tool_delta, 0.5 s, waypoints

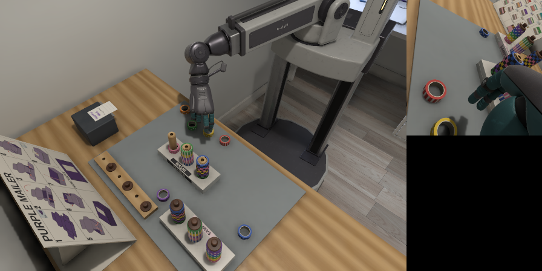R 4 725 666, -1 100 0, 15 0 -99, 52, tips 15 14 122, 23 81 123, 6 81 123, -8 31 78, -18 32 70. Base. Camera 805, -1 77 64, 100 1 0

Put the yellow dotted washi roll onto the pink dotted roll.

R510495518500502493501t500499500i500500500m500500500l500500500 B500500500
